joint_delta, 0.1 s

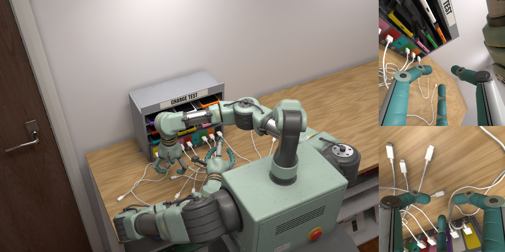R joints 85 -10 -97 60 119 -98 68, 520 125 53, 0 0 -100, 85 52 0, 48, tips 0 -32 133, 28 16 133, -28 16 133. L joints 46 28 -91 137 -15 -82 -79, 435 -45 170, 82 -57 0, 0 0 100, 44, tips 0 30 147, 26 -15 147, -26 -15 146. Torso joints 392. Base. Camera -544 495 1253, 69 -30 -66, -42 -91 -3

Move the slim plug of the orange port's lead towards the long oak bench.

R510493481491514516629499t500500500i500500500m500500500 L500500500500500500500501t500500500i500500500m500500500 B500500500
